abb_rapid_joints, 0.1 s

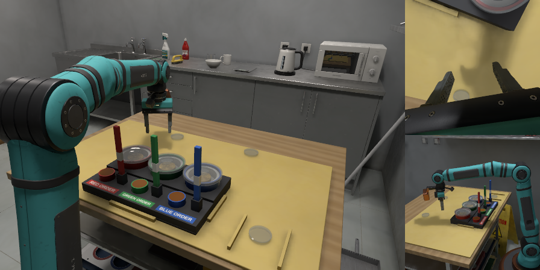R joints -10 6 92 0 82 -16, 707 109 109, 0 0 -100, -43 90 0, 74. Camera -148 -383 527, 86 31 -41, 35 -94 2
MoveAbsJ [-9.5,5.7,92.3,0.1,82.0,-16.2], vmax, fine, tool0;
g_MoveTo 73.7;

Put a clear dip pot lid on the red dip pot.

MoveAbsJ [-8.3,12.7,84.9,0.0,82.5,-29.3], vmax, fine, tool0;
